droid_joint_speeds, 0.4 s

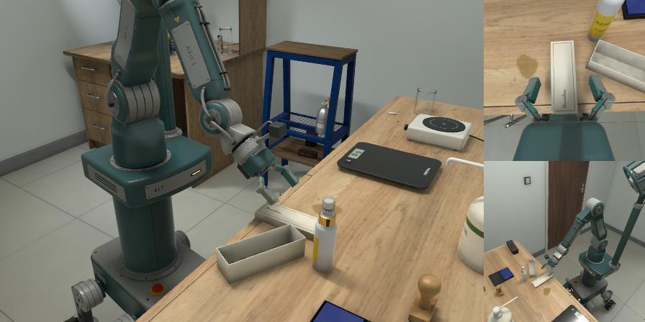R joints 3 17 133 -26 -22 -163, 531 6 930, 77 12 -63, 16 -99 0, 70. Camera 952 -548 1355, -62 64 -45, 72 70 -1

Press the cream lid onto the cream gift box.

[-0.03, 0.24, -0.05, 0.14, -0.17, -0.18, 0.00]
